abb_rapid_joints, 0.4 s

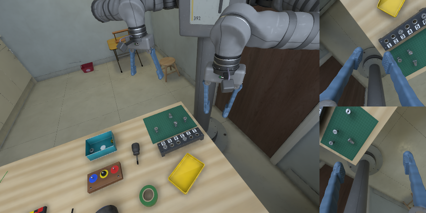R joints 90 38 -84 111 131 -117 105, 473 -136 240, 0 0 -100, 13 -99 0, 124. L joints 78 41 -76 105 121 -119 109, 527 186 197, 6 1 -100, 12 -99 0, 43. Camera 899 240 564, -57 -45 -69, -52 85 -12
T_ROB_R: MoveAbsJ [89.6,38.3,-84.0,111.4,131.2,-117.4,105.4], vmax, fine, tool0;
T_ROB_R: g_MoveTo 124.0;
T_ROB_L: MoveAbsJ [78.4,41.4,-76.4,104.9,120.5,-119.3,108.7], vmax, fine, tool0;
T_ROB_L: g_MoveTo 42.8;

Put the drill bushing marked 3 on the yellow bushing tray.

T_ROB_R: MoveAbsJ [89.5,38.3,-84.0,111.4,131.2,-117.4,105.3], vmax, fine, tool0;
T_ROB_L: MoveAbsJ [69.7,30.3,-75.3,95.5,101.9,-112.7,104.3], vmax, fine, tool0;
T_ROB_L: g_MoveTo 20.8;
